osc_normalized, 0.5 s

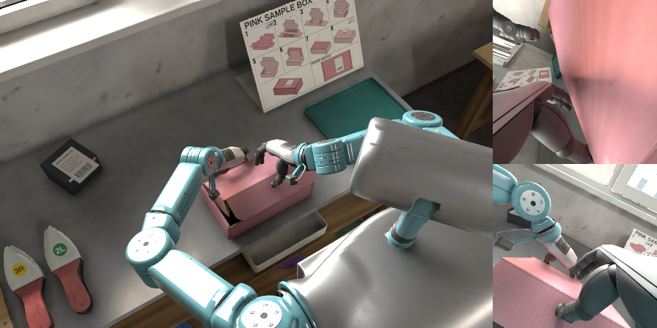R 460 -10 952, 12 31 -94, 99 -1 12, 58, tips 14 10 124, 22 83 125, 4 83 125. L 587 35 843, 34 -1 -94, -6 100 -3, 83, tips 14 2 124, 20 -96 126, 5 -96 125. Base. Camera -69 365 1931, 49 -29 -82, -51 -86 0

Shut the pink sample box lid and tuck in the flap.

[0.103, 0.002, 0.195, -0.009, -0.021, 0.005, -0.19, 0.000, 0.000, 0.000, 0.000, 0.000, 0.000, 0.000, 0.000, 0.000, 0.002, 0.003, 0.000, 0.000, 0.000, 0.000, -0.73, 0.000, 0.000, 0.000, 0.000, 0.000, 0.000, 0.000, 0.000, 0.000, 0.000, 0.000, 0.000]
